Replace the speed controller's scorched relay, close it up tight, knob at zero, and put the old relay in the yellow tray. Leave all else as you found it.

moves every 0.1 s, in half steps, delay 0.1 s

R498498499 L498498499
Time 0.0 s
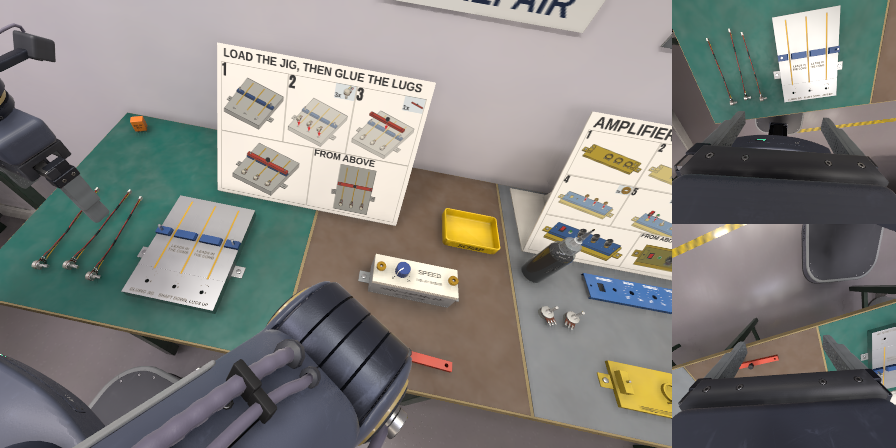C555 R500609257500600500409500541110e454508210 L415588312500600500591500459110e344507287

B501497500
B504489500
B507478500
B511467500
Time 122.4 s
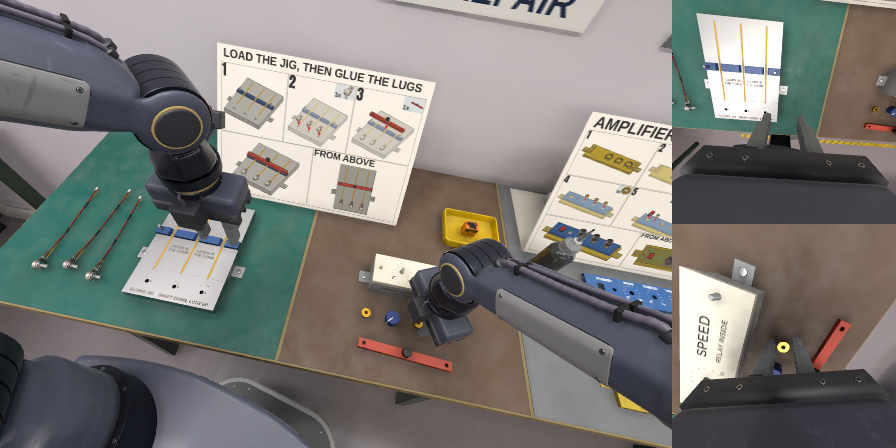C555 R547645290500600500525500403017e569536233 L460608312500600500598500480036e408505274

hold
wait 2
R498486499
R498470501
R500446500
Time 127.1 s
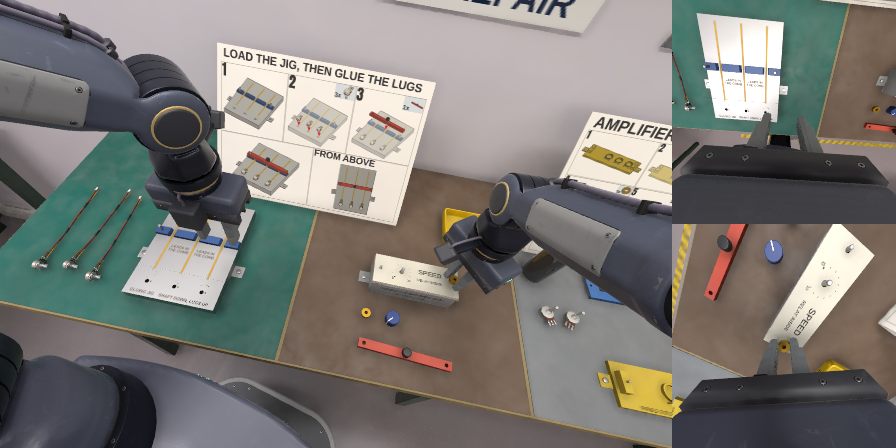C555 R562631306500600500474500597016e553525244 L460608312500600500598500480036e408505274

R500502500500604500500
R502502499499606498500
R501502498499606498500
R501502498500606500500
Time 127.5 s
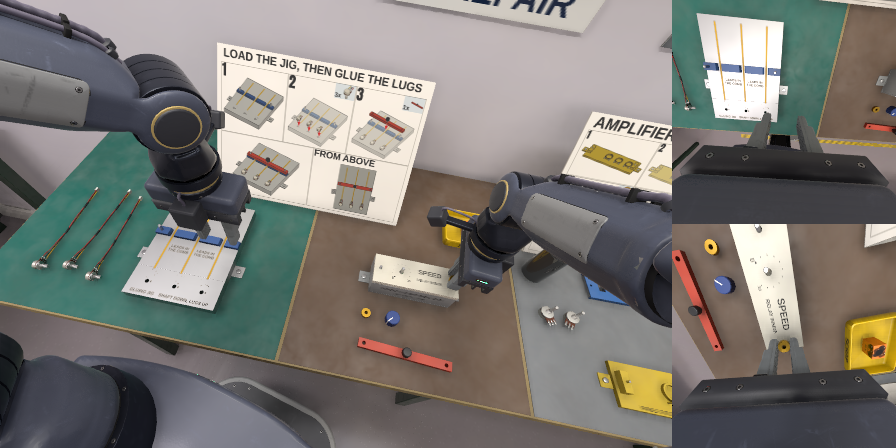C555 R562631306500600500548500588016e547522247 L460608312500600500598500480036e408505274

R501502498500602500500e480494511
R499502498499600498510
R499502496499562498509
R499502496500526500500
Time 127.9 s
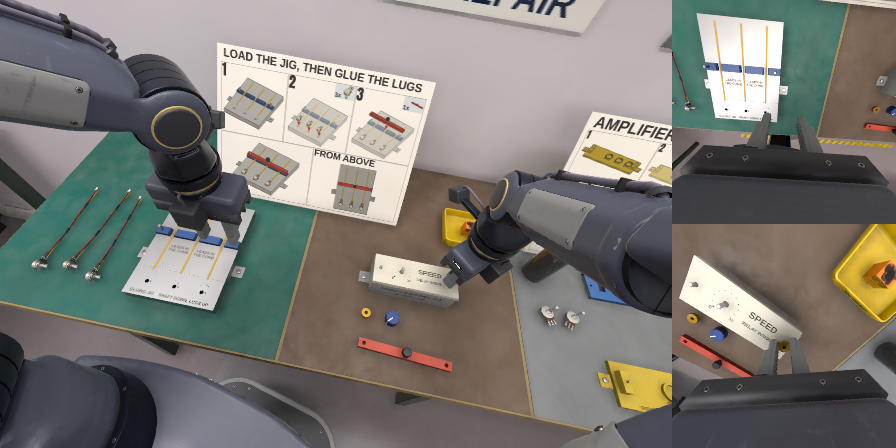C555 R562631306500600500591500542017e543521249 L460608312500600500598500480036e408505274

hold
hold
hold
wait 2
R499498498499454498500
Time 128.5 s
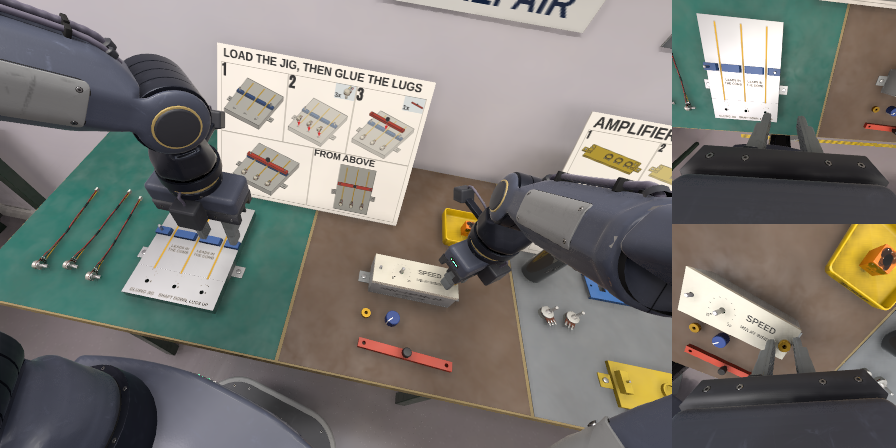C555 R562631306500600500592500540025e543521249 L460608312500600500598500480036e408505274

R499498498500410500500
R499498498500390500500
R499498498500390500500e531512483
R498498499500390500500
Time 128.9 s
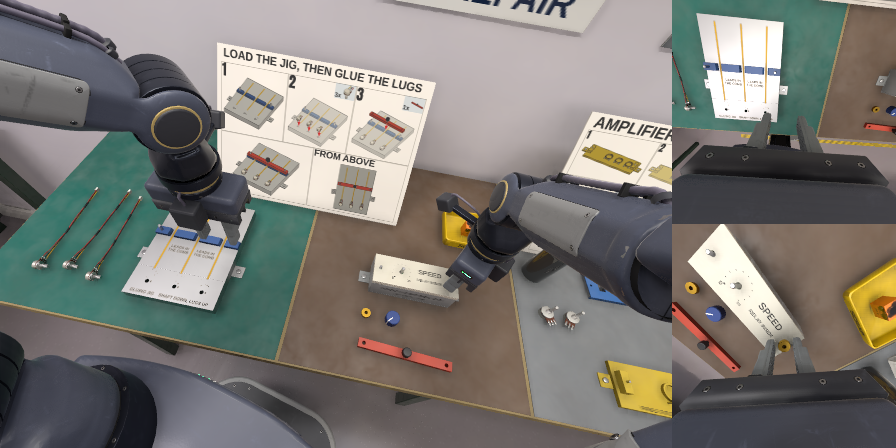C555 R562631306500600500550500586025e548523247 L460608312500600500598500480036e408505274

R500498500500388500500
R498498501500390500500
R498500499500390500500
R499500498500388500500
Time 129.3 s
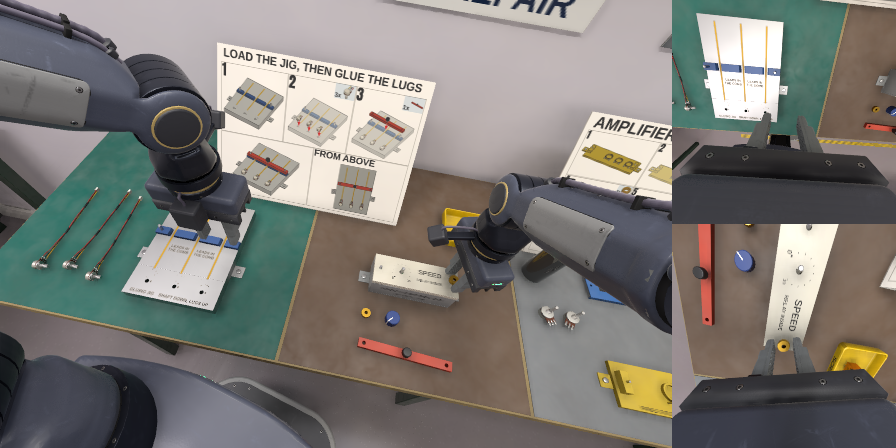C555 R562631306500600500472500596025e553525244 L460608312500600500598500480036e407505274

R499498498500388500500
R498498499500388500500e528516488
R498498499498388501500
R499498498500388500500
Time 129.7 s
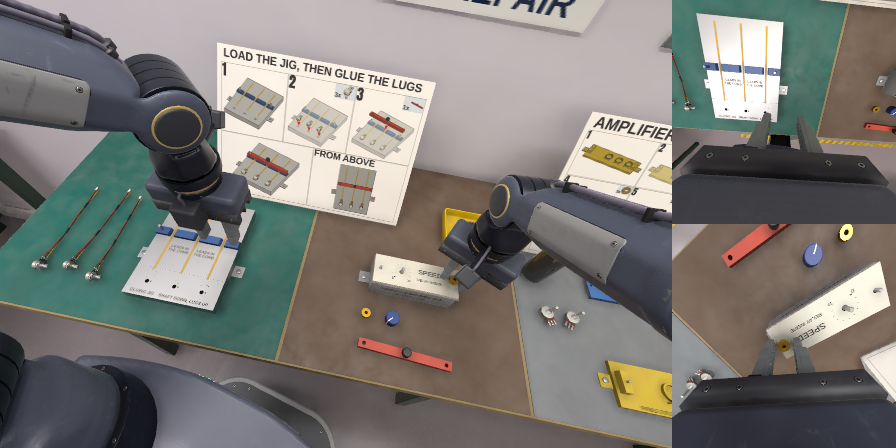C555 R562631306500600500410500544025e558528241 L460608312500600500598500480036e408505274

R499498498500390500500
R498500499500388500500
R498500499500390500500e525522491
R499498498500390500500
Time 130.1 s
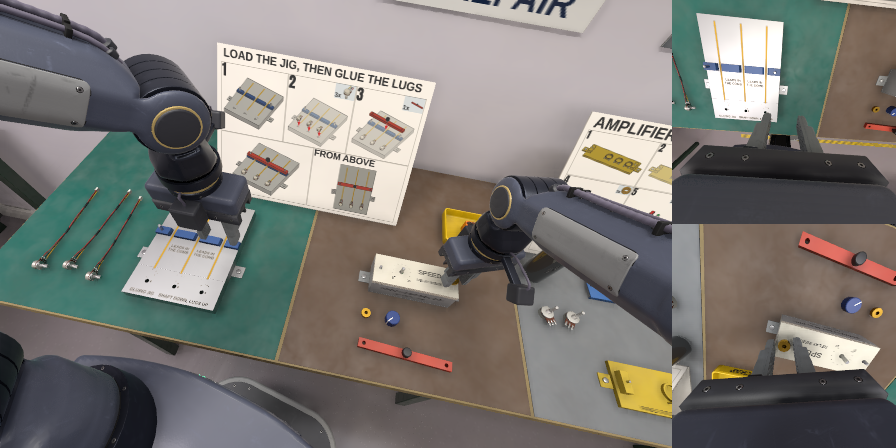C555 R562631306500600500406500465025e563531239 L460608312500600500598500480036e408505274

R499498498500390500500
R498498499500388500500
R498498499500390500500
R499498498500390500500e523524492
